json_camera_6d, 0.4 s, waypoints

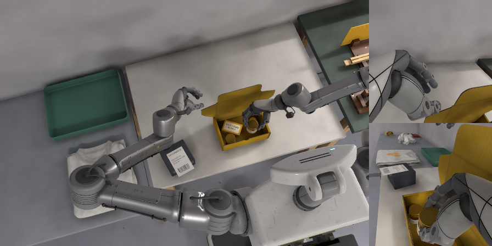R 290 9 1514, -21 72 66, -93 -36 9, 34, tips 14 24 134, 25 74 136, 7 75 135, -11 46 61. L 59 -89 1405, 72 8 69, 26 89 -38, 23, tips 15 -31 134, 26 -70 135, 6 -70 135, -11 -43 72. Base. Camera 1561, -6 -37 -93
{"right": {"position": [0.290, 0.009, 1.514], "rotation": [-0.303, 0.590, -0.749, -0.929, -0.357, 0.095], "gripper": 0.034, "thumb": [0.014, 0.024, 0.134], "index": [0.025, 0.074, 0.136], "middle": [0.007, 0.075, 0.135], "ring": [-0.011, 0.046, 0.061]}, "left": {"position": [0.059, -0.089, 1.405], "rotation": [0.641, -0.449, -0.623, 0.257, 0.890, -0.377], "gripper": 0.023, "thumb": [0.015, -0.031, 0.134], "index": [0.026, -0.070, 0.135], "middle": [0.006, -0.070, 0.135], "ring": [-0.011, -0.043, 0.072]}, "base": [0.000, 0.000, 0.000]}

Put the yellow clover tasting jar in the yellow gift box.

{"right": {"position": [0.288, 0.017, 1.531], "rotation": [-0.304, 0.590, -0.748, -0.929, -0.357, 0.096], "gripper": 0.020, "thumb": [0.014, 0.036, 0.132], "index": [0.025, 0.068, 0.134], "middle": [0.007, 0.070, 0.133], "ring": [-0.011, 0.046, 0.060]}, "left": {"position": [0.083, -0.099, 1.397], "rotation": [0.641, -0.449, -0.623, 0.257, 0.890, -0.377], "gripper": 0.023, "thumb": [0.015, -0.031, 0.134], "index": [0.026, -0.071, 0.135], "middle": [0.006, -0.070, 0.135], "ring": [-0.011, -0.043, 0.072]}, "base": [0.000, 0.000, 0.000]}
